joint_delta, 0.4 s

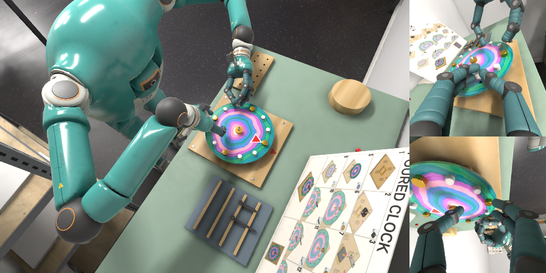R joints 95 70 -53 130 -91 68 103, 432 -58 930, 18 48 -86, -94 34 0, 50, tips 0 -34 146, 12 33 147, -12 33 146. L joints 48 67 -30 128 -84 23 -149, 460 49 919, 32 -92 -23, -85 -17 -49, 0, tips 0 10 146, 12 -4 145, -12 -10 147. Torso joints 387. Base. Camera 625 -363 1594, -27 33 -90, 89 45 -10

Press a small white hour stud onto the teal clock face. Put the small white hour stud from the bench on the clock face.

R500500500500500500500501t500500500i500500500m500500500 L499498502495507503491499t500494498i500500500m500508497 B500500500
